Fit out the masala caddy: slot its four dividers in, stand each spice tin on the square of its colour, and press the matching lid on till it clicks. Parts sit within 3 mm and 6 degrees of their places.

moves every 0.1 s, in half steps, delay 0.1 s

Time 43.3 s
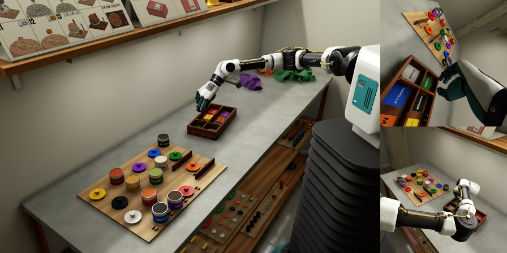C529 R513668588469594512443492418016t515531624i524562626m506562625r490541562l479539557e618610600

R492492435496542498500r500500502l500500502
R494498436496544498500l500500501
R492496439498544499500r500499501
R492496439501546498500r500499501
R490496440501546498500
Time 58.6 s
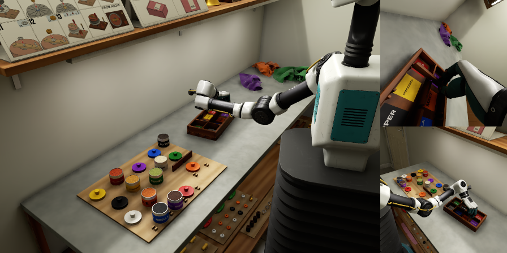C529 R541681616532595505546480586002t515538624i524554626m506554625r490543556l478542550e577646541

R506506505482500511500
R504506502
R502502501497500503500
R501502498
R503500497500500500500
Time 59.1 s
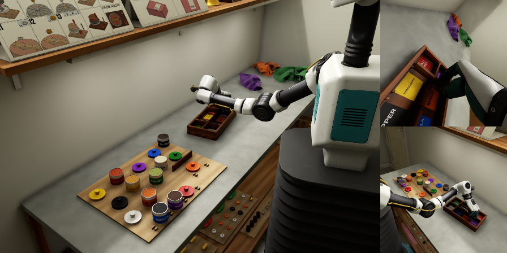C529 R541684617525597493547494588002t515538624i524554626m506555625r490543556l478542550e579644545

hold
hold
hold
R502502496
R502510496
R502514496
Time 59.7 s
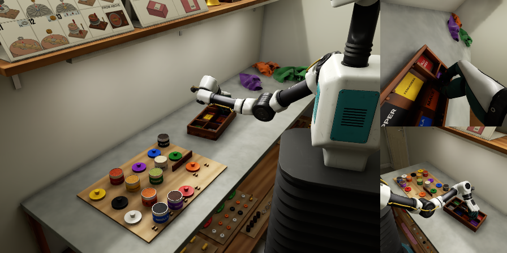C529 R541684617525597494547493588001t515538624i524554626m506555625r490543556l478542550e579644545

R503512497
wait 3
Rt501508497i499495498m500496498
Rt500503499i500498499m500499499
R502494496t500499500i500501500m500501500
R502490496t500497500i500503500m500503500
